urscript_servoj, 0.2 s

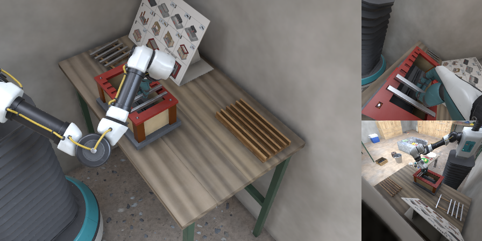R joints 27 57 105 96 -99 -50, 435 -362 165, 1 0 -100, 24 97 1, 5, tips 15 36 124, 24 56 125, 7 56 125, -10 43 56, -22 42 51. Torso joints 311. Base. Camera -196 -1030 1071, 51 41 -76, 62 -78 0
servoj([0.4728, 0.9901, 1.8333, 1.6678, -1.7252, -0.8754])
rq_move(242)
set_thumb([0.015, 0.036, 0.124])
set_index([0.024, 0.056, 0.125])
set_middle([0.007, 0.056, 0.125])
set_ring([-0.010, 0.043, 0.056])
set_little([-0.022, 0.042, 0.051])
set_torso([0.311])
set_base([0.000, 0.000, 0.0000])

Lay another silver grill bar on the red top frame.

servoj([0.4292, 1.0294, 1.8553, 1.6860, -1.6465, -0.8823])
rq_move(255)
set_thumb([0.017, 0.054, 0.117])
set_index([0.022, 0.048, 0.122])
set_middle([0.006, 0.047, 0.121])
set_ring([-0.010, 0.043, 0.055])
